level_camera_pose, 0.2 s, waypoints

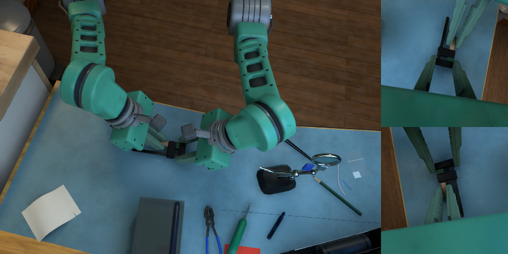R -42 712 302, 49 87 -8, -16 0 -99, 10. L -1 705 284, -61 79 10, 16 0 99, 37. Camera 1475, 3 90 44, 100 -3 0
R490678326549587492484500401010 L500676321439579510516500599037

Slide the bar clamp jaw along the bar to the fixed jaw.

R490678326551586492485500401025 L500676321438578510515500599054
